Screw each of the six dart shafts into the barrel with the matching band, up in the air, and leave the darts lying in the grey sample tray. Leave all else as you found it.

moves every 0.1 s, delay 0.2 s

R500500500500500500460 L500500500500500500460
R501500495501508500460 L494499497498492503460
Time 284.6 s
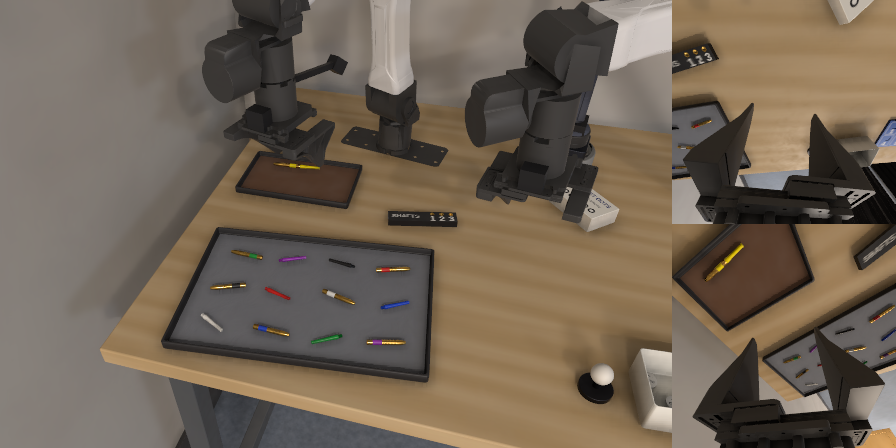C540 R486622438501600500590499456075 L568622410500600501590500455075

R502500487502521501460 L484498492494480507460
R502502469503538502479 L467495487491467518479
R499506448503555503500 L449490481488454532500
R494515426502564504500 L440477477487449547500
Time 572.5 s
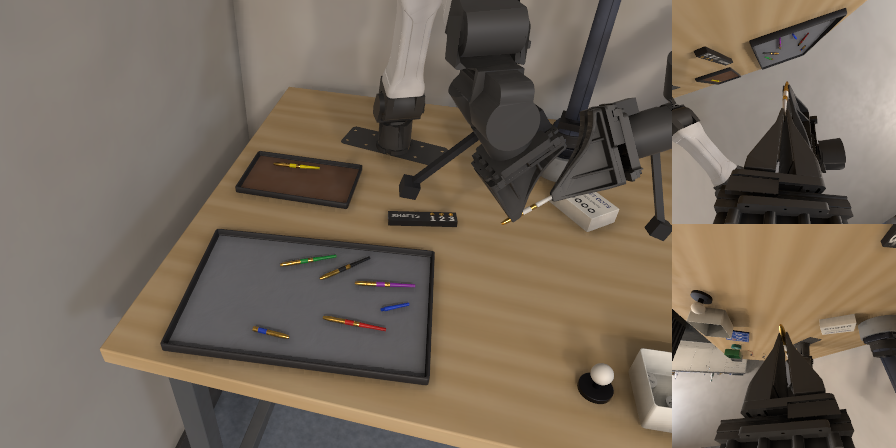C540 R561618395558581499474520595006 L570607404403525495490444418003

L500503500405542485500
L501502499422533487500
L501501498443523490500
hold
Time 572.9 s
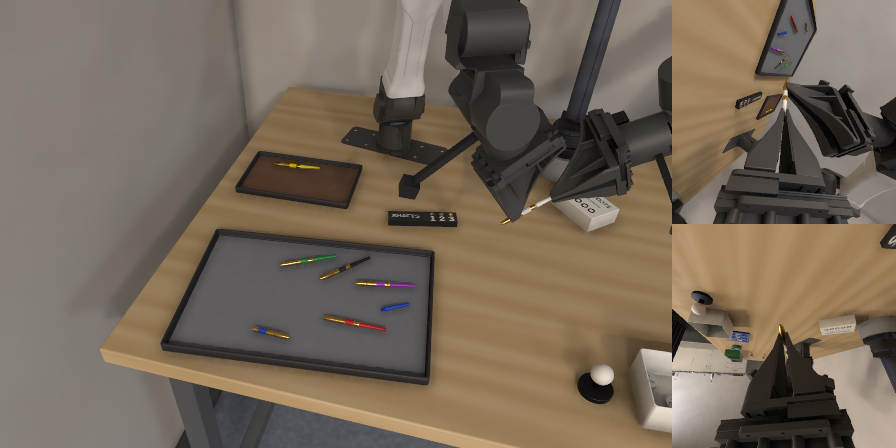C540 R561618395558581499474520595006 L570608404407537505463408487003

hold
L498497501510497501513
L497495503538487506500
L496493504562477510500
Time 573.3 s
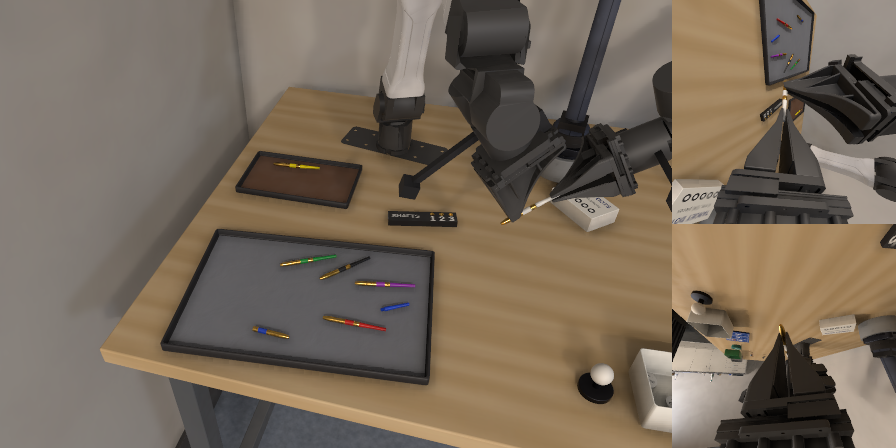C540 R561618395558581499474520595006 L571608403410543503459412526006

L495490504579469513500
L494487504588464516500
L494486504594461518500
L494485503596458519500
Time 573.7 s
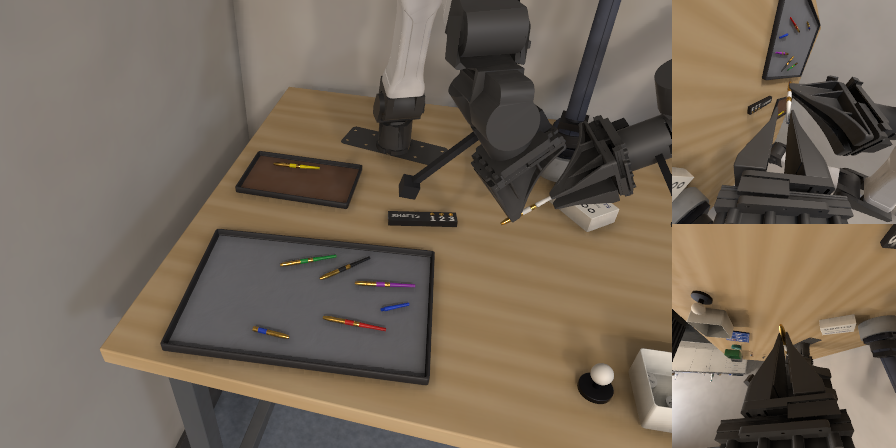C540 R561618395558581499474520595006 L571609403408539504461409485016

L494484502598455521500
L494484500599454522500
L495485498599452523500
L496489496599450523500
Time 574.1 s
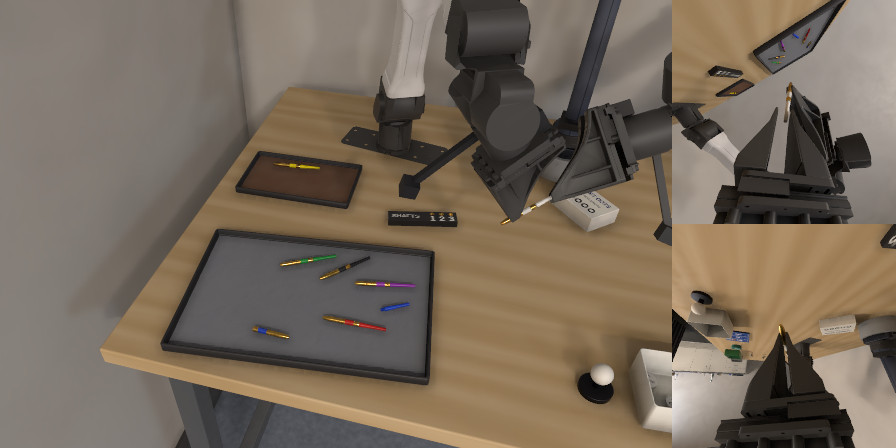C540 R561618395558581499474520595006 L571608404404527496488444418016

L498493495599449523500
L498495494599449524500
L498495493598449525500
L499497492597450526500
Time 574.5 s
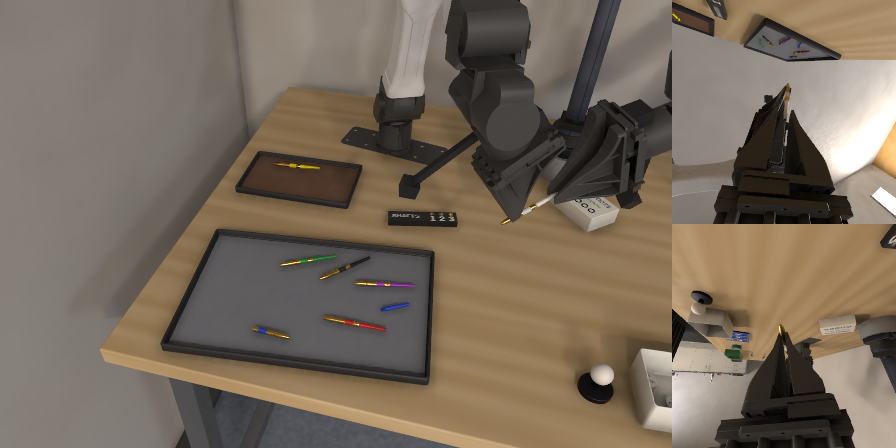C540 R561618395558581499474520595006 L570607404405522477527519406016

L500500491596452525500
L501501491595453525500
L502502492591456525500
L501502495574465519500
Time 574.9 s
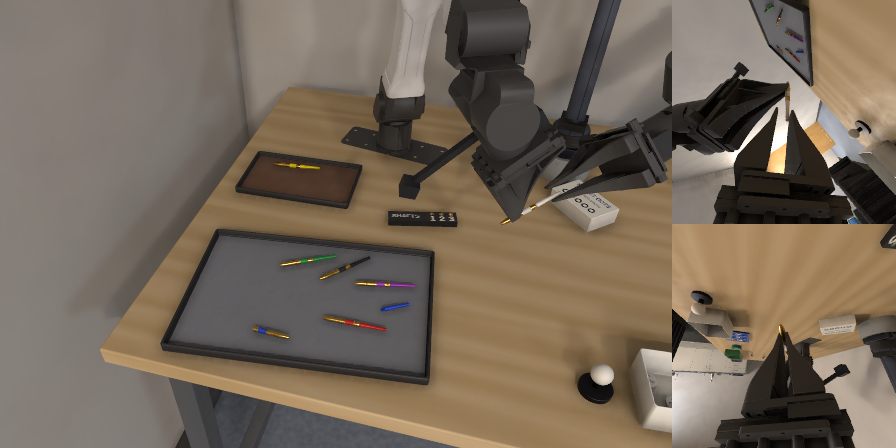C540 R561618395558581499474520595006 L570606404412529462543581461016

L501501498554476514484
hold
L500499499517493504500
L498495498490503499500
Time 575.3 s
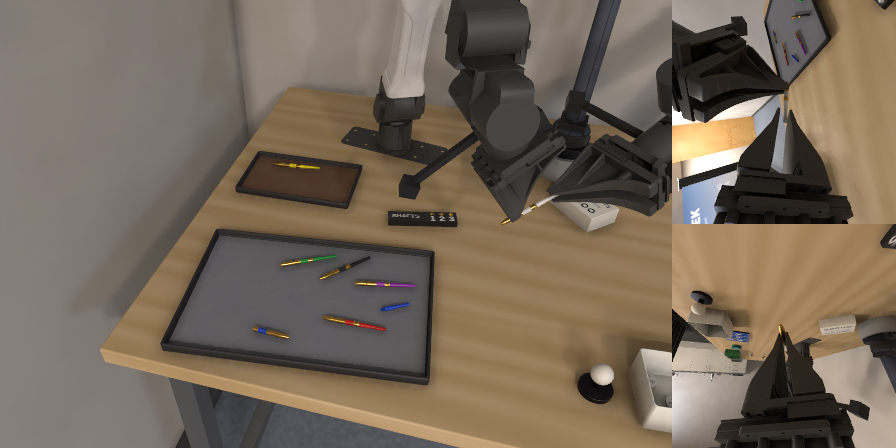C540 R561618395558581498474520595006 L570607403418540459531591528004

L497492498464513493500
L497491499442524487500
L497491501425532483500
L497491502415537480500
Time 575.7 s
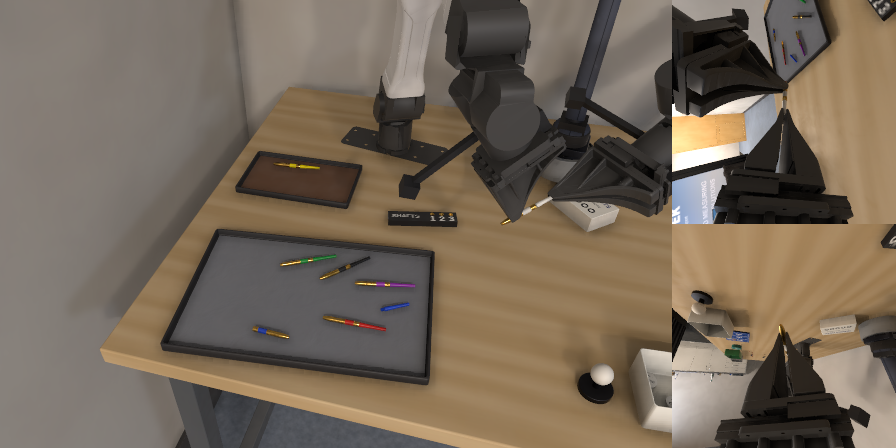C540 R561618395558581498474520594006 L570607403418540459531591528003

L497491502409541479500
L497491503405544479500
L497492503402546480500
L497493503401548481500
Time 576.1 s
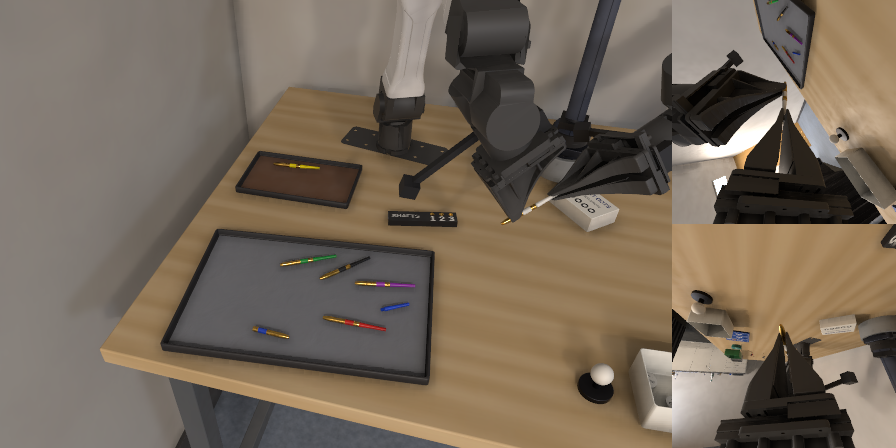C540 R561618395558581498474520594006 L570607403413529461544581461003

L497494503400550482500
L498498504400551482500
L499502505400552482500
L499503505401552483500
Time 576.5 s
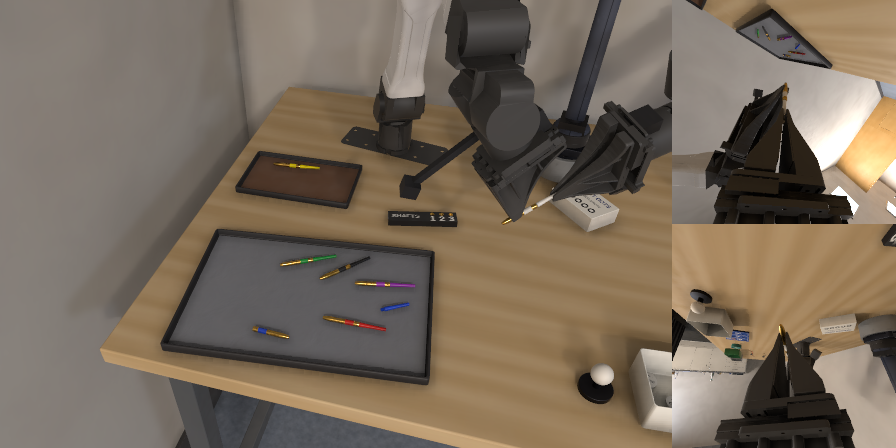C540 R561618395559581499474520595006 L570607404405522476528520406003

L499504505401551484500
L499504505402550485500
L499504504402548485500
L500504503402546485500
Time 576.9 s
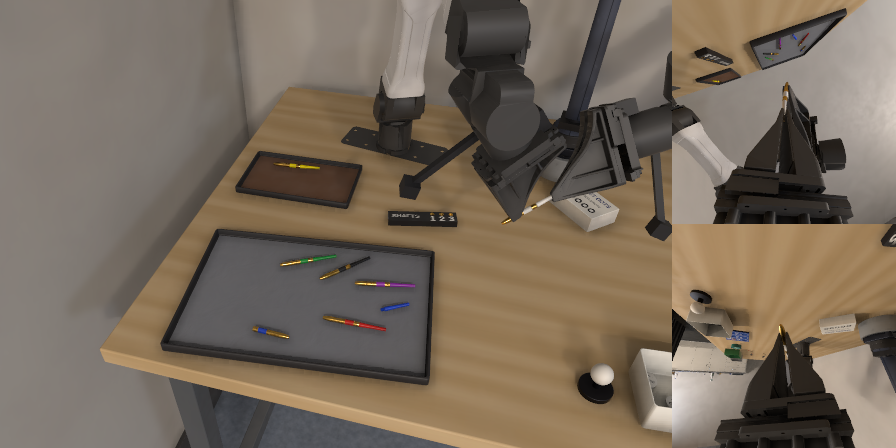C540 R561618395559581499474520595006 L570607404403524493494452412003

L501504501405542485500
R500497501 L501504500423533487500
L502503498444523490500
hold
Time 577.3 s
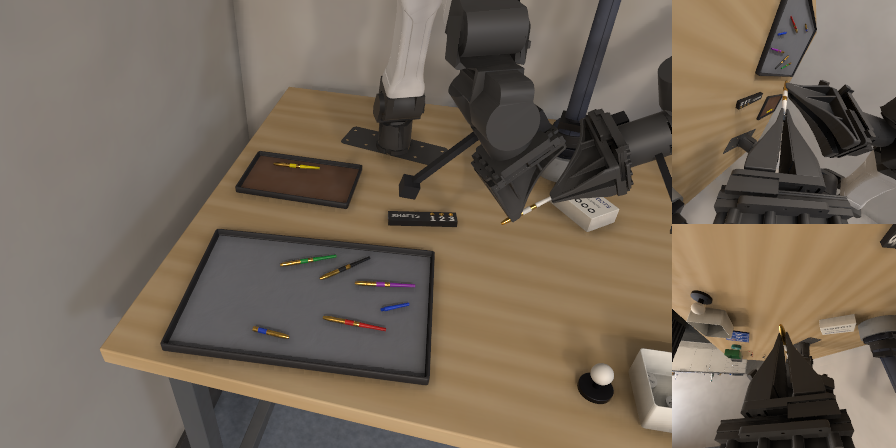C540 R561618395558581499474520595006 L570608404407537505463408487003

hold
L499500501510497501513
L497496503538487506500
L496495504561477510500
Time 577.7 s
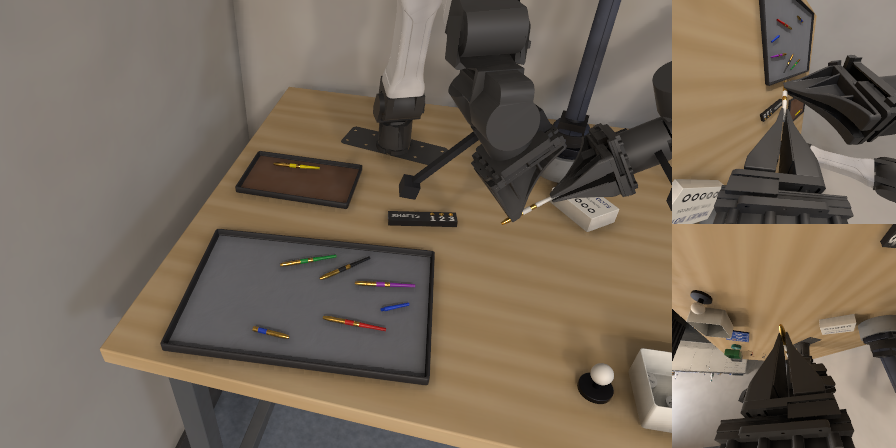C540 R561618395558581499474520595006 L571608403410543503459412524003

L495492504578469513500
L494489504588464516500
L494488504594461517500
L494487504597458519500
